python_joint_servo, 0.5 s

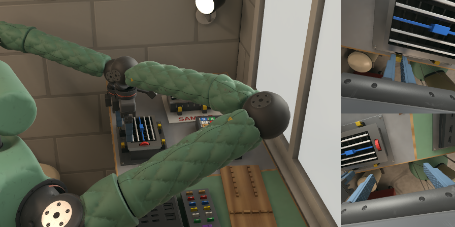R joints 116 30 -97 126 -68 82 -47, 529 18 172, 0 0 -100, -64 -77 0, 110. L joints 112 49 -110 122 100 -80 30, 642 181 67, 1 0 -100, -64 -77 0, 13. Torso joints 459. Base. Camera -450 -1016 1127, 64 55 -54, 66 -75 1
right.servo_j([2.029, 0.525, -1.697, 2.198, -1.194, 1.431, -0.829])
right.gripper.move(0.110)
left.servo_j([1.960, 0.859, -1.923, 2.137, 1.744, -1.391, 0.527])
left.gripper.move(0.013)
torso.move(0.459)
base.move(0.000, 0.000, 0.000)

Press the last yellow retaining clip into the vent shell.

left.servo_j([1.928, 0.848, -1.932, 2.129, 1.713, -1.371, 0.533])
left.gripper.move(0.000)
